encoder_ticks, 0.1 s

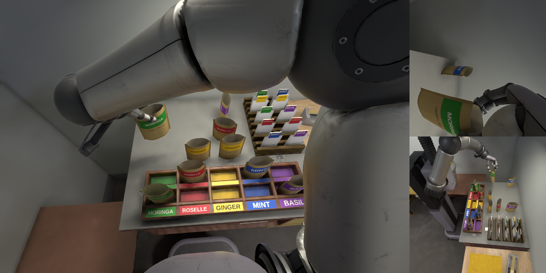R joints 149 -6 61 103 -78 -64 60, 425 109 240, 19 -50 -85, 89 45 -7, 28, tips 13 16 104, 20 58 106, 5 56 106, -8 35 50. Torso joints 790. Base. Head -4 57. Camera 120 -5 589, 54 -4 -84, -7 -100 0
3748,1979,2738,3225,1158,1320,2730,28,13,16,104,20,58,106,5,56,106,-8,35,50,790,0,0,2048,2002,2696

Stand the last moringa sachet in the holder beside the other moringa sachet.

3771,1909,2786,3184,1281,1162,2872,13,13,23,103,20,55,105,5,53,104,-8,35,50,790,0,0,2048,2002,2696
